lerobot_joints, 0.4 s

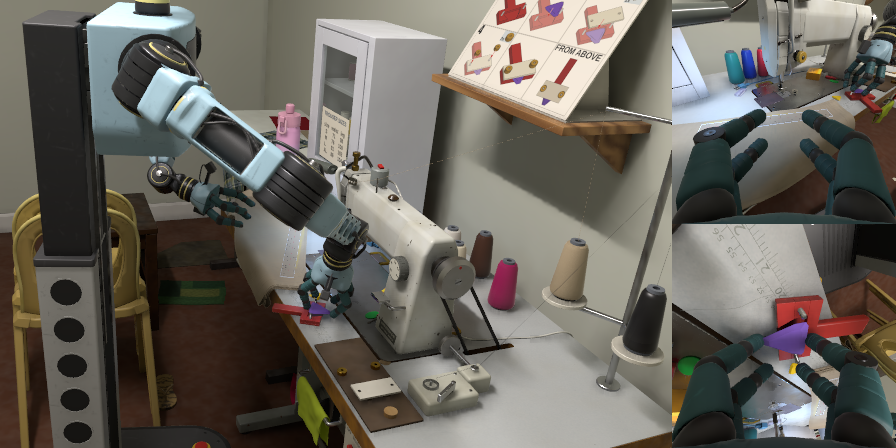R joints 61 33 -105 88 83 -44 -108, 396 -57 25, -8 37 -93, -94 28 19, 41, tips 18 -28 131, 19 30 131, -19 21 130, -19 -20 130. L joints -36 72 -55 111 -109 -62 -126, 233 257 96, 90 -35 -26, -36 -93 0, 36, tips 19 26 131, 19 -26 131, -19 -26 131, -19 26 131. Torso joints 787. Base. Camera 178 -1288 738, 17 90 -39, 99 -15 8
{"right_j1.pos": 61.4, "right_j2.pos": 33.0, "right_j3.pos": -104.9, "right_j4.pos": 87.9, "right_j5.pos": 83.0, "right_j6.pos": -44.1, "right_j7.pos": -108.4, "right_grip.pos": 37, "right_thumb_x.pos": 18.4, "right_thumb_y.pos": -27.7, "right_thumb_z.pos": 131.2, "right_index_x.pos": 18.6, "right_index_y.pos": 29.6, "right_index_z.pos": 131.5, "right_middle_x.pos": -18.6, "right_middle_y.pos": 20.9, "right_middle_z.pos": 130.0, "right_ring_x.pos": -18.6, "right_ring_y.pos": -20.1, "right_ring_z.pos": 129.9, "left_j1.pos": -36.5, "left_j2.pos": 71.6, "left_j3.pos": -55.0, "left_j4.pos": 111.1, "left_j5.pos": -108.7, "left_j6.pos": -61.7, "left_j7.pos": -126.3, "left_grip.pos": 32, "left_thumb_x.pos": 18.6, "left_thumb_y.pos": 26.0, "left_thumb_z.pos": 131.0, "left_index_x.pos": 18.6, "left_index_y.pos": -26.5, "left_index_z.pos": 131.4, "left_middle_x.pos": -18.6, "left_middle_y.pos": -26.5, "left_middle_z.pos": 131.4, "left_ring_x.pos": -18.6, "left_ring_y.pos": 26.4, "left_ring_z.pos": 131.4, "t1.pos": 787.5, "forward.pos": 0.0, "left.pos": 0.0, "turn_left.pos": 0.0}

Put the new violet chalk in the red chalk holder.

{"right_j1.pos": 61.2, "right_j2.pos": 33.0, "right_j3.pos": -104.9, "right_j4.pos": 87.6, "right_j5.pos": 83.2, "right_j6.pos": -44.1, "right_j7.pos": -108.8, "right_grip.pos": 48, "right_thumb_x.pos": 18.4, "right_thumb_y.pos": -35.1, "right_thumb_z.pos": 131.1, "right_index_x.pos": 18.6, "right_index_y.pos": 35.4, "right_index_z.pos": 131.6, "right_middle_x.pos": -18.6, "right_middle_y.pos": 29.5, "right_middle_z.pos": 130.7, "right_ring_x.pos": -18.6, "right_ring_y.pos": -29.7, "right_ring_z.pos": 130.6, "left_j1.pos": -36.5, "left_j2.pos": 71.6, "left_j3.pos": -55.0, "left_j4.pos": 111.2, "left_j5.pos": -108.6, "left_j6.pos": -61.6, "left_j7.pos": -126.3, "left_grip.pos": 33, "left_thumb_x.pos": 18.6, "left_thumb_y.pos": 26.3, "left_thumb_z.pos": 131.5, "left_index_x.pos": 18.6, "left_index_y.pos": -26.9, "left_index_z.pos": 131.5, "left_middle_x.pos": -18.6, "left_middle_y.pos": -26.9, "left_middle_z.pos": 131.5, "left_ring_x.pos": -18.6, "left_ring_y.pos": 26.9, "left_ring_z.pos": 131.5, "t1.pos": 787.4, "forward.pos": -0.1, "left.pos": -0.1, "turn_left.pos": 0.0}
